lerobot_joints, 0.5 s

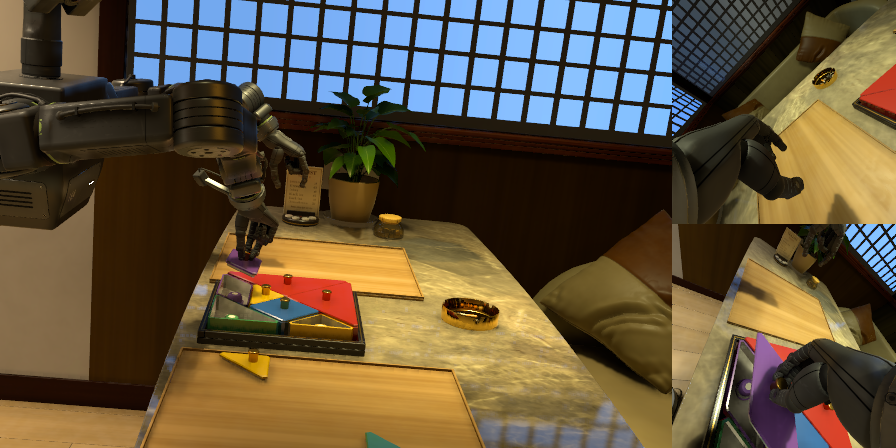R joints 105 18 -111 113 77 -42 44, 407 79 119, -10 -5 -99, 49 87 -10, 7, tips 13 28 104, 20 49 105, 5 48 106, -8 35 47, -18 35 43. L joints 115 91 -109 123 68 -60 37, 471 381 201, 10 0 -99, -99 0 -10, 25, tips 12 -13 104, 13 -66 105, 5 -37 62, -8 -34 55, -18 -33 50. Torso joints 628. Base. Camera 504 -1380 539, 4 97 -23, 99 -2 10
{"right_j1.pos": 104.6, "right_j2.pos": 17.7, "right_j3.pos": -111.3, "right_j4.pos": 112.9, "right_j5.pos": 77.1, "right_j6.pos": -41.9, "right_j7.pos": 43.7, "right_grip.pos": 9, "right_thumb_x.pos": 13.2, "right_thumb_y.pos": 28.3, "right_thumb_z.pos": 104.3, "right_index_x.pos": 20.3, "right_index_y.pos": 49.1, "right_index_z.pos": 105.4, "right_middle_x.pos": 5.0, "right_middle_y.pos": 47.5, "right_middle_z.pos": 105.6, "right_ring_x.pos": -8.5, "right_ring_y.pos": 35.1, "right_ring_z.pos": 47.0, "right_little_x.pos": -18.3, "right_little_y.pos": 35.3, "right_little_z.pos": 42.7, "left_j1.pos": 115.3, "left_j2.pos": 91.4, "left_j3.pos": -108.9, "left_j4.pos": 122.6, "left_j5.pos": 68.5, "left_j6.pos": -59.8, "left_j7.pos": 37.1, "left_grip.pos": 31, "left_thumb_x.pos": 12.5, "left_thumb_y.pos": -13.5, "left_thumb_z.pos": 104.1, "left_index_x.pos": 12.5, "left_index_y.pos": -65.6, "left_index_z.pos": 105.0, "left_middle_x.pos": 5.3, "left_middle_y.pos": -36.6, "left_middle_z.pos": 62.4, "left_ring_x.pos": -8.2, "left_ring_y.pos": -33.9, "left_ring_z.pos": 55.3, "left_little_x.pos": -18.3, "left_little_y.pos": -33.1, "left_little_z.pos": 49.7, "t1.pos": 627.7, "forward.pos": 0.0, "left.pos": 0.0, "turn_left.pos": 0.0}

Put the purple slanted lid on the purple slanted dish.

{"right_j1.pos": 100.5, "right_j2.pos": 13.4, "right_j3.pos": -112.7, "right_j4.pos": 110.2, "right_j5.pos": 71.3, "right_j6.pos": -40.9, "right_j7.pos": 48.2, "right_grip.pos": 0, "right_thumb_x.pos": 13.9, "right_thumb_y.pos": 40.4, "right_thumb_z.pos": 100.5, "right_index_x.pos": 19.2, "right_index_y.pos": 43.9, "right_index_z.pos": 103.8, "right_middle_x.pos": 4.7, "right_middle_y.pos": 40.3, "right_middle_z.pos": 102.3, "right_ring_x.pos": -8.6, "right_ring_y.pos": 35.3, "right_ring_z.pos": 47.0, "right_little_x.pos": -18.0, "right_little_y.pos": 35.4, "right_little_z.pos": 42.6, "left_j1.pos": 115.3, "left_j2.pos": 91.5, "left_j3.pos": -108.9, "left_j4.pos": 122.6, "left_j5.pos": 68.4, "left_j6.pos": -59.8, "left_j7.pos": 37.1, "left_grip.pos": 31, "left_thumb_x.pos": 12.6, "left_thumb_y.pos": -13.8, "left_thumb_z.pos": 104.1, "left_index_x.pos": 12.6, "left_index_y.pos": -66.1, "left_index_z.pos": 105.0, "left_middle_x.pos": 5.4, "left_middle_y.pos": -36.5, "left_middle_z.pos": 61.9, "left_ring_x.pos": -8.2, "left_ring_y.pos": -33.9, "left_ring_z.pos": 55.3, "left_little_x.pos": -18.2, "left_little_y.pos": -33.1, "left_little_z.pos": 49.8, "t1.pos": 627.9, "forward.pos": 0.0, "left.pos": 0.2, "turn_left.pos": 0.0}
